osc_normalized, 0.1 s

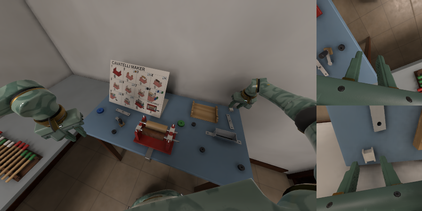R 513 -615 50, 18 -7 -98, 37 93 1, 41. L 393 260 195, 1 -1 -100, -32 95 -1, 28. Base. Camera 144 -15 588, 66 -13 -74, -19 -98 0

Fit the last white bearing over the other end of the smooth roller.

[0.005, -0.004, -0.043, 0.000, 0.000, 0.000, 0.26, 0.000, 0.000, 0.000, 0.000, 0.000, 0.000, 0.50, 0.000, 0.000, 0.000]
